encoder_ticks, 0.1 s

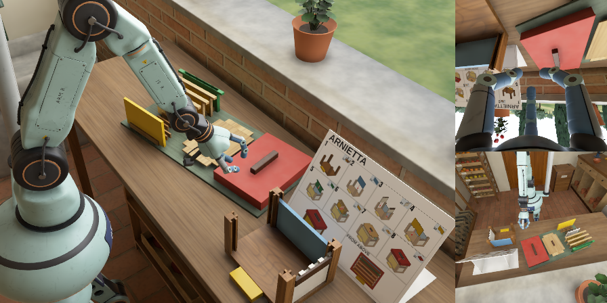R joints -1 17 135 3 -12 -66, 479 2 209, 58 -1 -82, 37 89 25, 34, tips 0 -25 147, 22 12 147, -22 13 146. Torso joints 315. Base. Camera 102 -924 1131, 27 70 -66, 93 -36 0
2042,2240,3585,2085,1913,1295,34,0,-25,147,22,12,147,-22,13,146,315,0,0,2048

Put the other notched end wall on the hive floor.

1983,2234,3566,2066,1989,1449,34,0,-25,147,22,12,147,-22,13,147,315,0,0,2048
